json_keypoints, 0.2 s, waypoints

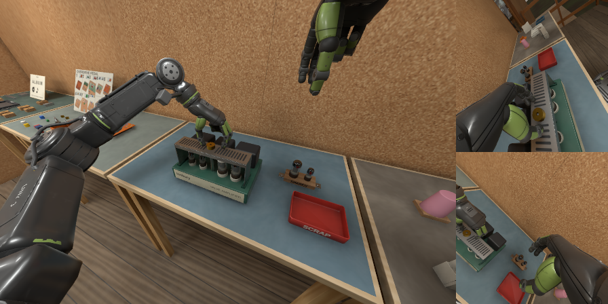R 420 -50 388, 0 0 -100, 100 0 0, 61, tips 15 9 124, 24 85 126, 6 85 125, -10 40 66, -21 39 60. L 496 167 175, 0 1 -100, -17 99 1, 50, tips 15 -15 124, 23 -80 125, 6 -79 125, -10 -40 66, -21 -39 60. Camera 107 22 446, 78 19 -60, 24 -97 0
{"right": {"points": [419.7, -49.8, 508.5, 379.2, -49.9, 388.5, 459.9, -49.9, 388.4], "thumb": [15.1, 9.1, 124.5], "index": [24.1, 84.9, 125.5], "middle": [6.0, 84.5, 125.0], "ring": [-9.6, 40.3, 66.4], "little": [-21.4, 38.8, 59.6]}, "left": {"points": [495.1, 166.5, 295.4, 489.7, 201.5, 175.6, 501.5, 132.8, 175.2], "thumb": [14.9, -14.6, 124.2], "index": [23.2, -79.6, 125.3], "middle": [6.5, -79.0, 125.2], "ring": [-9.9, -39.8, 66.5], "little": [-21.0, -38.8, 59.8]}}

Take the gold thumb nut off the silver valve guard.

{"right": {"points": [419.2, -49.1, 508.6, 378.6, -49.1, 388.6, 459.6, -49.2, 388.6], "thumb": [15.3, 8.9, 124.4], "index": [24.2, 84.9, 125.5], "middle": [6.5, 84.6, 125.3], "ring": [-9.6, 40.3, 66.0], "little": [-21.2, 38.8, 59.5]}, "left": {"points": [486.0, 172.5, 294.7, 480.2, 208.1, 174.9, 492.2, 138.4, 174.5], "thumb": [15.1, -14.2, 124.2], "ring": [-9.9, -39.9, 66.5], "little": [-20.8, -38.8, 59.8]}}
